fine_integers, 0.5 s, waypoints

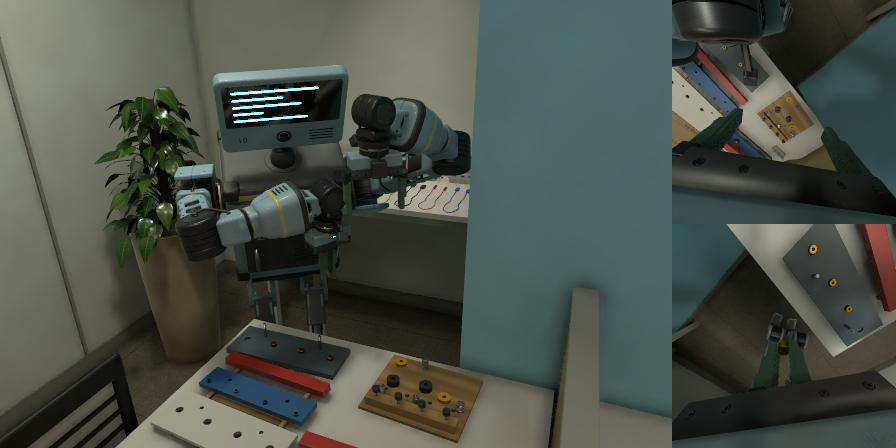R 347 72 935, -8 -4 -100, 44 -90 0, 15. L 477 166 1146, 0 0 -100, 0 100 0, 110. Base. Camera 1507 -115 1547, -91 17 -38, 20 98 -5
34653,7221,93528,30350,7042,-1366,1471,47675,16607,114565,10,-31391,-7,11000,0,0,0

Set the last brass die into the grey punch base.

34621,7214,93547,30339,7043,-1359,692,47634,16594,114583,10,-31412,0,11000,918,-4392,-2691
